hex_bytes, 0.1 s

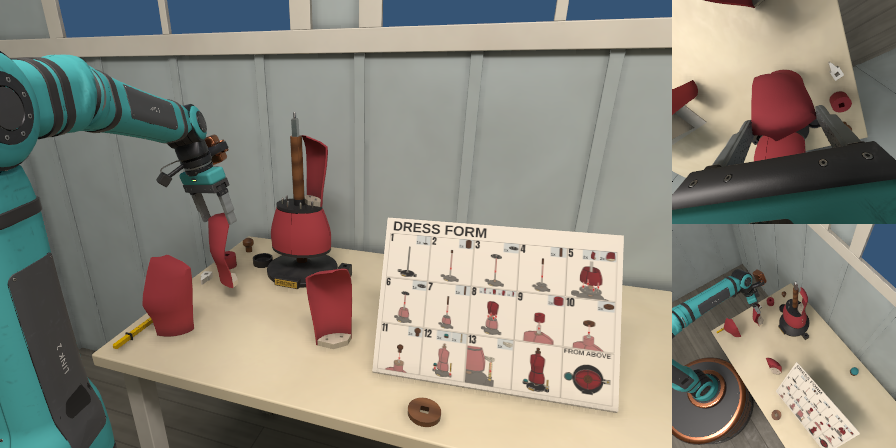R -289 371 984, 22 97 5, -80 16 58, 85. Base. Camera 582, -1 37 93, 100 2 0

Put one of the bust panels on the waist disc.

7337C571E8008008004FB800800800
